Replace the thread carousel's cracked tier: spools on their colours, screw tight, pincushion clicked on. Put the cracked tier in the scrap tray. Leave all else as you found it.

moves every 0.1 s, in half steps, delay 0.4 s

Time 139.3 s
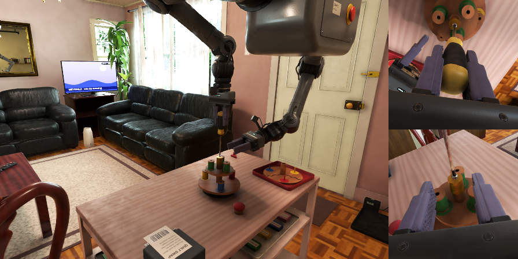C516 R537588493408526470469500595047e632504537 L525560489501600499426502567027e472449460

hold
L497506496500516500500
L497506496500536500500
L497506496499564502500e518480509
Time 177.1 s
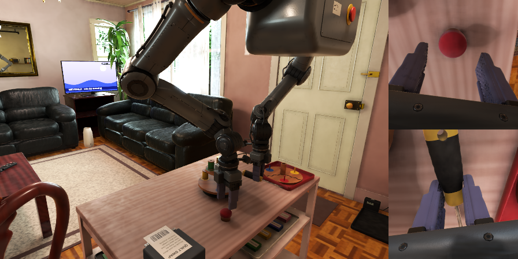C516 R568623494501600500565500576026e616510537 L526618438500600500543500410062e460511422

R503524499500498500500 L500540500e513524482
R501532498 L500554500e517534473
R501532498 L499546497e517524484
R500526500 L500530500
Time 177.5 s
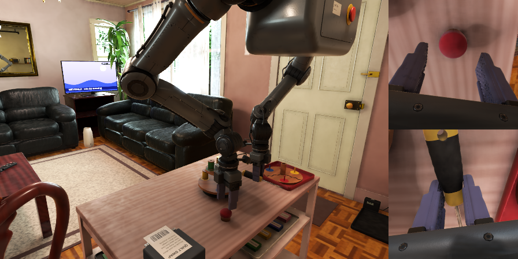C516 R568624494501600500565500576026e616510537 L526619438500600500543500410062e461511422

R499516502 L499514502
R500508500500500500521 L500504500500500500472
hold
hold
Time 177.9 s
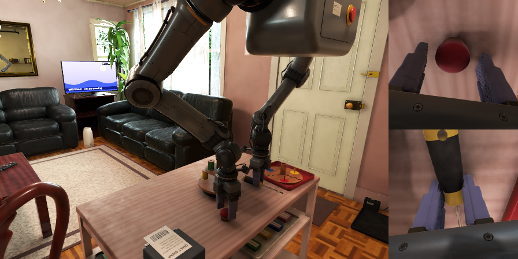C516 R569631493501600500564500577026e614513535 L526628438500600500543500410062e464516419

hold
hold
hold
L500498500500500500490
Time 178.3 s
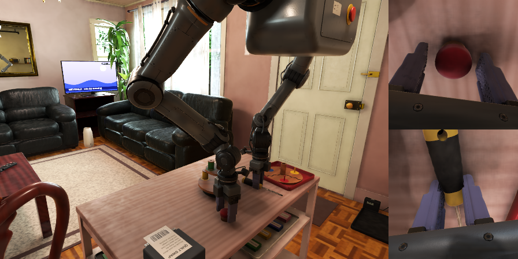C516 R568632494500600500564500577026e613514534 L526630438500600500543500410062e465517419

R500490500 L500490500500500500490
R500478500 L500478500500500500490
R502460501 L499458506
R502442501 L500440513
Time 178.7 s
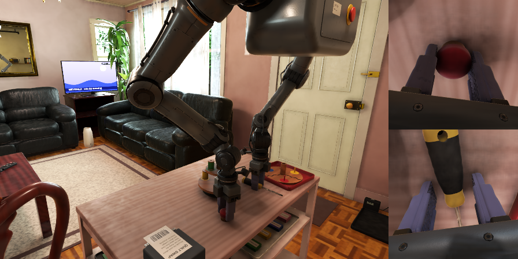C516 R568633494501600500564500577047e613514534 L526630438500600500543500410041e465517419

R500432504 L499430530
R505428509 L499428550
R516426514 L499426572
R523424522 L498426588
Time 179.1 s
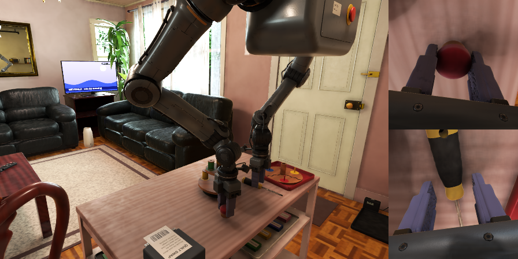C516 R569628493501600500564500577047e615512535 L526625438500600500543500410040e463515419

R529424527 L500426595
R528424529 L498426594e514452569
R527436524 L498432594e515436576
R520452518 L498440594e519424577
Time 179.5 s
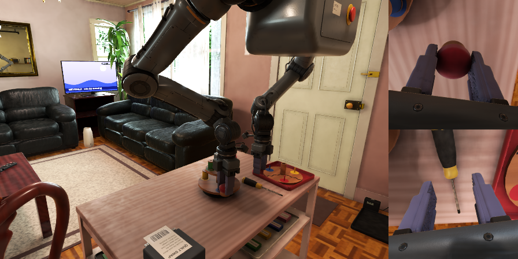C516 R570612495500600500564500577047e621505540 L526609449500600500543500410040e461509425

R511472510 L499462586e525442560
L497484576
L499498555
L500504538
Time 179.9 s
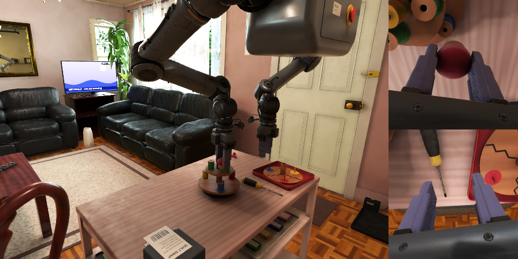C516 R576596501500600500564500577047e630494544 L525593470500600500543500410040e463498440

L500504518
hold
hold
L498506499
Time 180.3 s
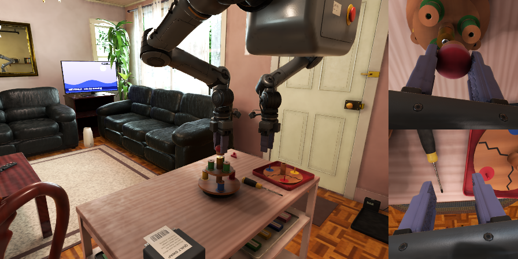C516 R577592502501600500564500577047e632491545 L525588487500600500543500410040e469490450

L496512498501500503500
L497520496
L501526498
L500528500
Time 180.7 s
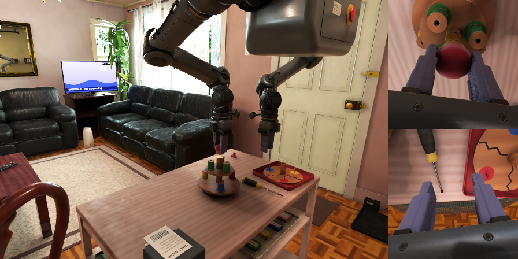C516 R578592502501600500564500577047e632491545 L525588489500600500543500410040e470490451

L500524500
L498522499
L498528499
L498532499
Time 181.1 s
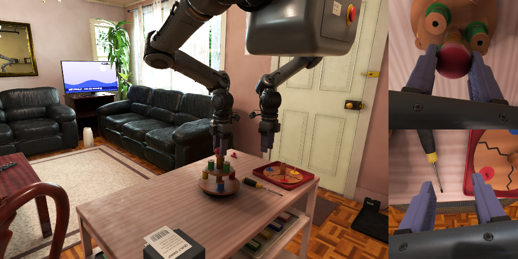C516 R578592502501600500564500577047e632492545 L525592489499600500543501410040e471492450

L498534499
hold
hold
L498524499
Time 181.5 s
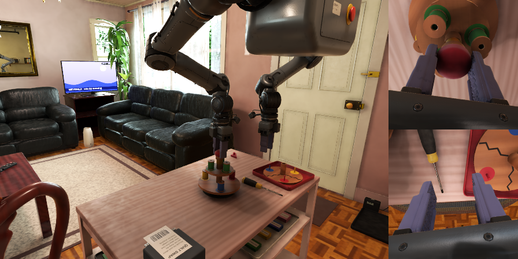C516 R577592502501600500564500577047e631491545 L525594489499600500543500410040e472493450

L498516499
L498510499
L498506499
L498504499
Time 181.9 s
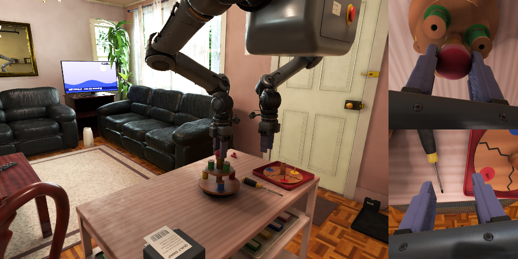C516 R577592502501600500564500577047e632492545 L525594489499600500542500409040e472493450

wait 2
L498504499500500500509
L500504500
L500502500
L500498500
L500494500500500500509
L500490500500500500509
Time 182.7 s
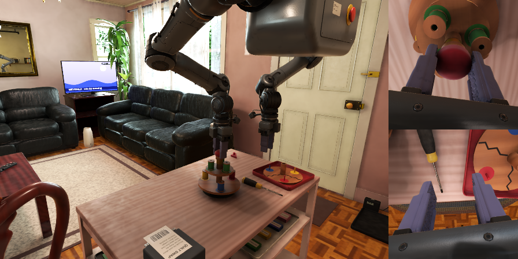C516 R578592502501600500564500577047e632491545 L525594489499600500543500410040e472493450

L500488500
L500490500500500500509
hold
hold
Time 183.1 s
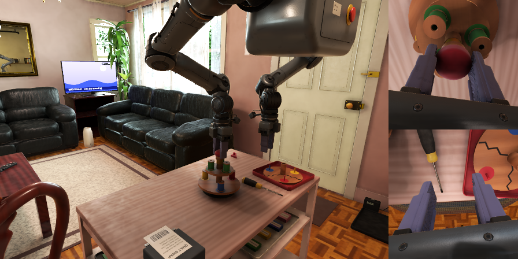C516 R578592502501600500564500577047e632492545 L525594489499600500543500410042e472493450

hold
hold
L500498500500500500517
hold
